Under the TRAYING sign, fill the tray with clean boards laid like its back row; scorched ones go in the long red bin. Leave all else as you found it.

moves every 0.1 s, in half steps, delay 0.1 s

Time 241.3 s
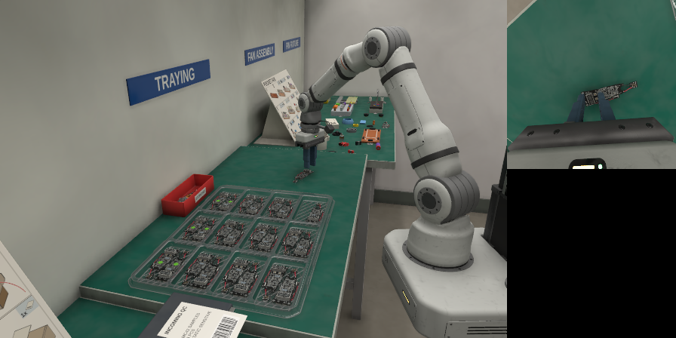C521 R547631585500600500429500430024e586524515

R487514522500452500500
R489520518500460500500
R495522507
R500518500
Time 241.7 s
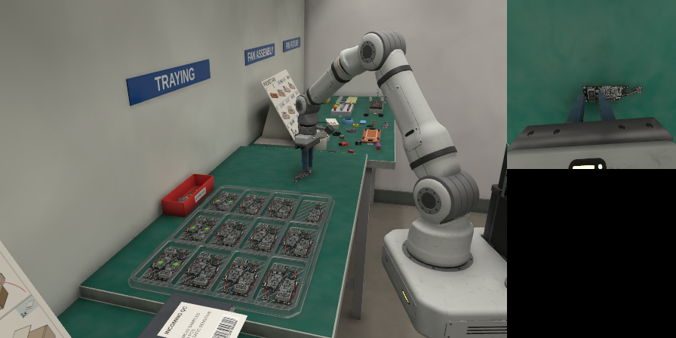C521 R545634588500600500447500415024e584526518

R500518500
hold
hold
hold
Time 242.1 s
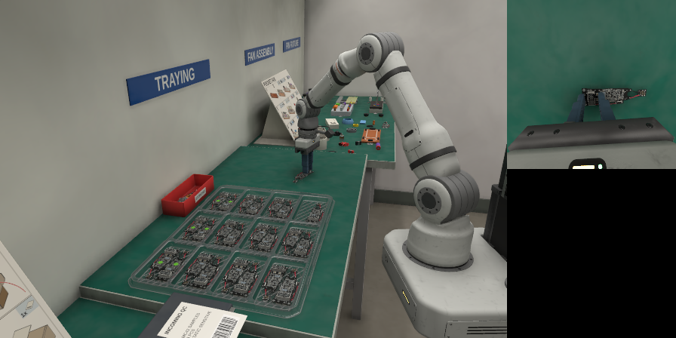C521 R545637588500600500447500415024e583527519

R500500500
hold
R500500500500500500484
hold
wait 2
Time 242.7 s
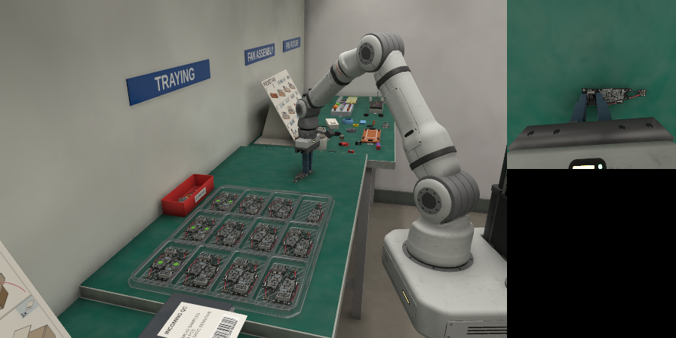C521 R545637588500600500447500415012e583527519

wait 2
R500488500
R500468500
R498456483500498500500
R495462456500496500500
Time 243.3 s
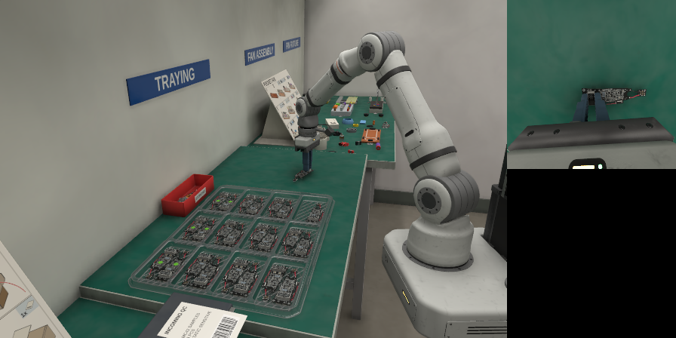C521 R545634588500600500447500415012e584527518

R490476423500494500500
R487488399500492500500
R486496383500490500500
R487498377499488501500
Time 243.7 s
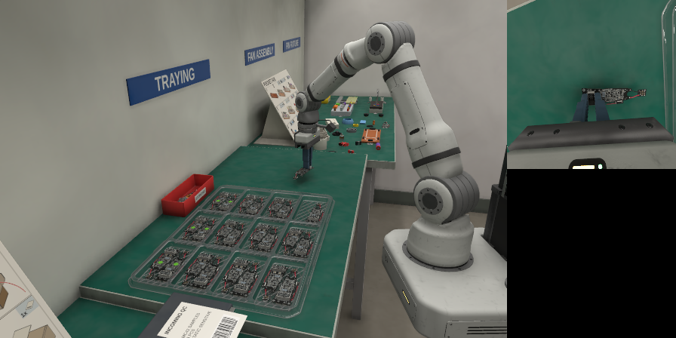C521 R543629574500600501450501413012e586520508

R485498379497486500500
R487500380497486500500
R487500380499486499500
R487500380500486500500
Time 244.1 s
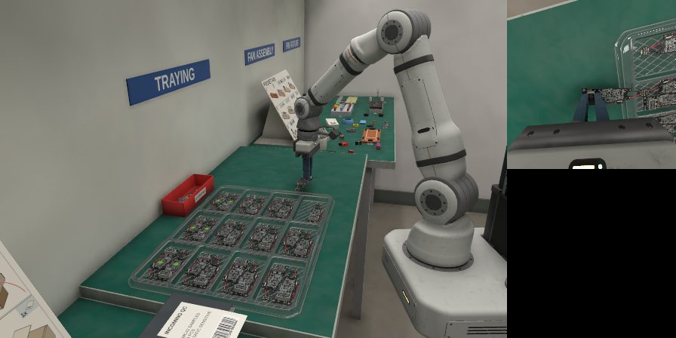C521 R540628550500600500458500409012e589513493

R486500389499486501500
R488502403499488501500
R491502424497492500500
R493504444499494499500
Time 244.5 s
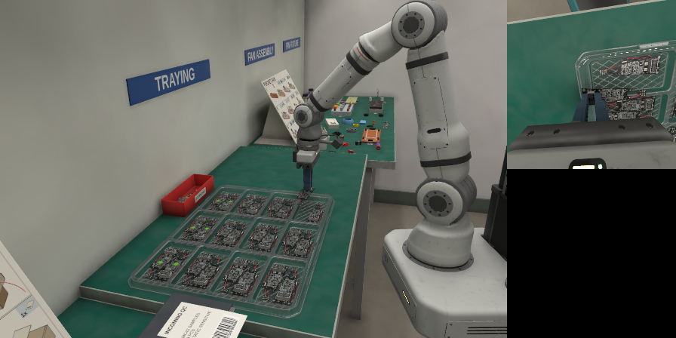C521 R538629527500600501467500406012e593510482

R495504467500496500500
hold
R500500497
hold
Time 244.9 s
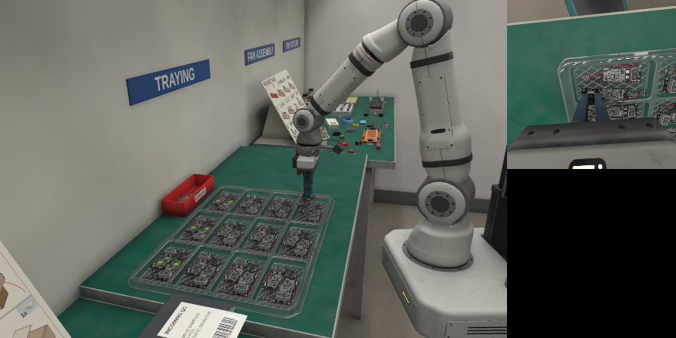C521 R537629519500600500470501405012e594509479

hold
R500514500
R500528500
R499536499
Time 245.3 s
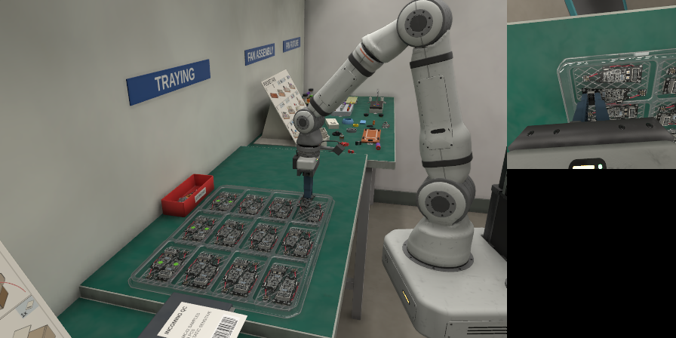C521 R537631519500600500470500405012e594509479

R499530499
R500516500
hold
hold
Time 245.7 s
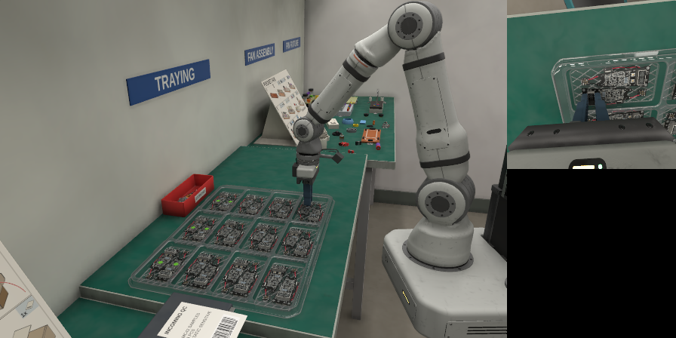C521 R537636519500600500470500405012e590511482

R500500500
hold
R500500500500500500513
hold
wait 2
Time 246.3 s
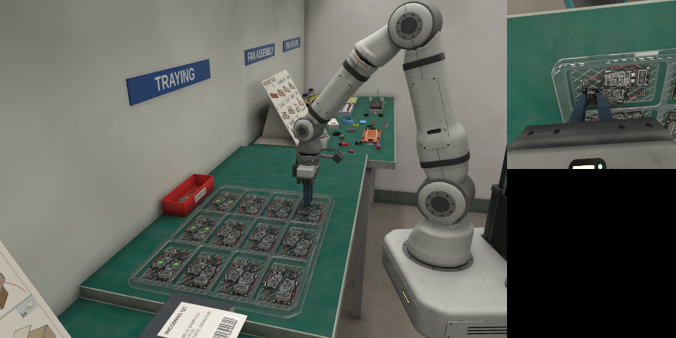C521 R537636519500600500470500405024e590511482

R500490500
R500474500
R499450499
R499430499
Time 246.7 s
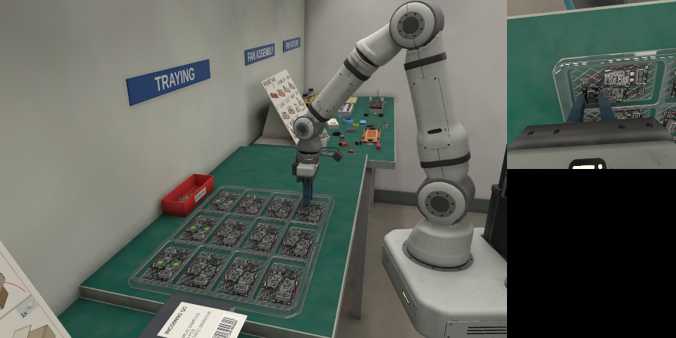C521 R537634519500600500470500405025e592510481

R493410493
R485392486
R466394471
R442414450
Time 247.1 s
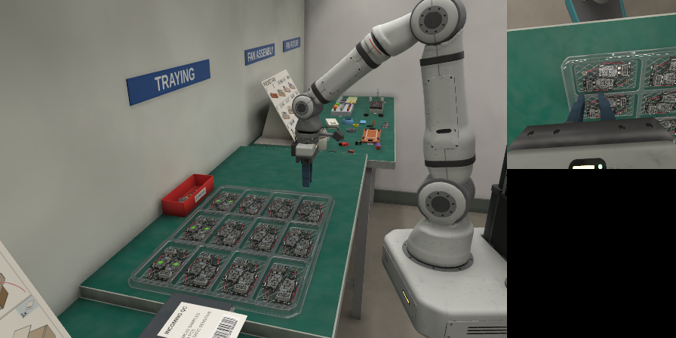C521 R535617518500600500470500405025e601508474

R420446432
R407476420
R403496415
R403504415
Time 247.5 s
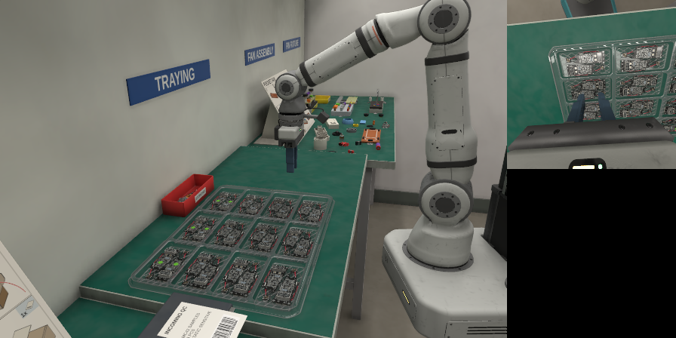C521 R521604506500600501470501405025e600508471

R411502422
R424502434
R440502449
R457502464
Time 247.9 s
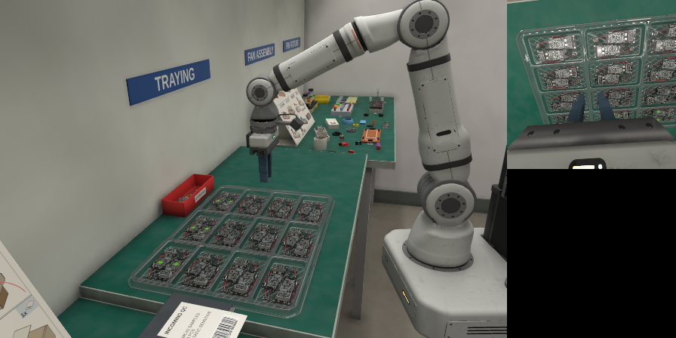C521 R504604490500600501470501405025e588510471

R471502477
R488500489
hold
hold
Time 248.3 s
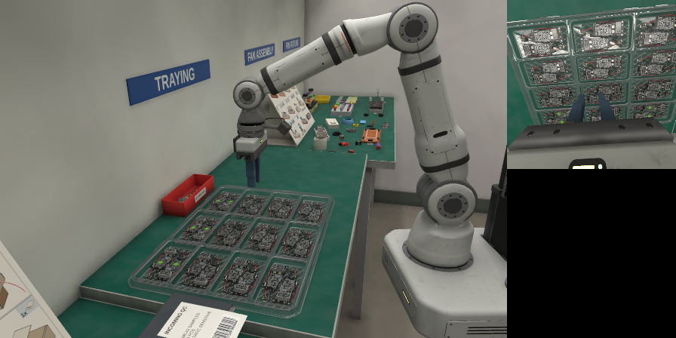C521 R497604484500600500470500405025e583511470

hold
hold
hold
hold
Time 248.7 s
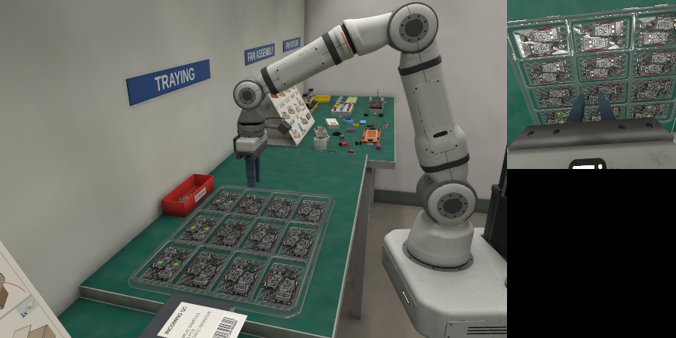C521 R497604484500600500470500405025e583511471

hold
hold
hold
hold
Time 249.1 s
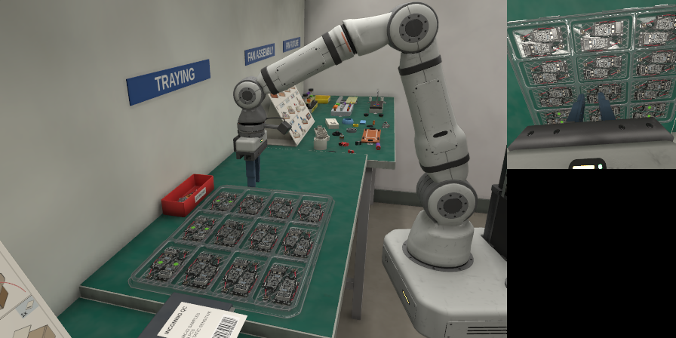C521 R497604485500600500470500405025e583511471

done
